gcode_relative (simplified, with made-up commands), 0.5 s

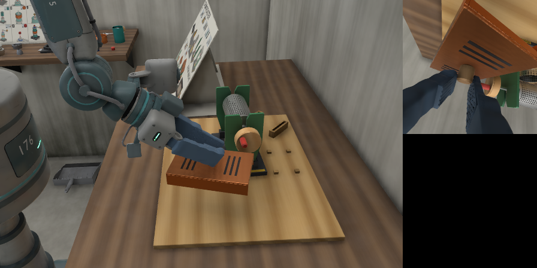R 596 -153 1003, 79 7 -61, -9 100 0, 21. Base. Camera 569 -651 1362, 1 84 -55, 100 -3 -4

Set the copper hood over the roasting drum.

G91 G1 X8.0 Y16.0 Z60.5 A0.1 B0.0 C-19.5 S9.3
